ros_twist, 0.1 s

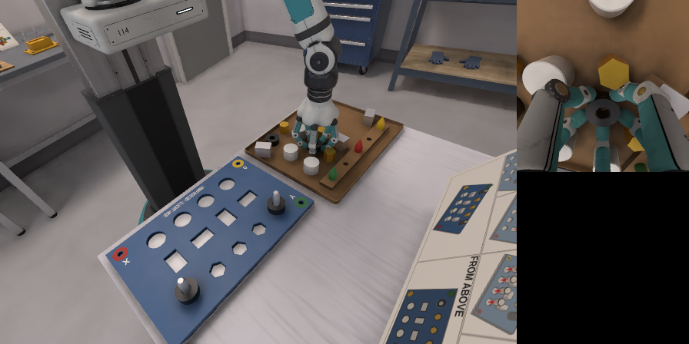R 571 191 21, 0 0 -100, 87 -50 0, 39, tips 0 -28 146, 26 -9 147, 16 22 147, -16 22 147, -26 -9 147. Camera 874 -326 513, -51 48 -71, 74 67 -8

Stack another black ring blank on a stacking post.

twist: {linear: {x: -0.001, y: 0.001, z: 0.004}, angular: {x: 0.00, y: 0.00, z: 0.00}}
gripper: {position: 0.020}
thumb: {thumb_x: 0.000, thumb_y: 0.073, thumb_z: -0.053}
index: {index_x: -0.103, index_y: 0.035, index_z: -0.083}
middle: {middle_x: -0.063, middle_y: -0.084, middle_z: -0.083}
ring: {ring_x: 0.062, ring_y: -0.084, ring_z: -0.083}
little: {little_x: 0.103, little_y: 0.035, little_z: -0.082}
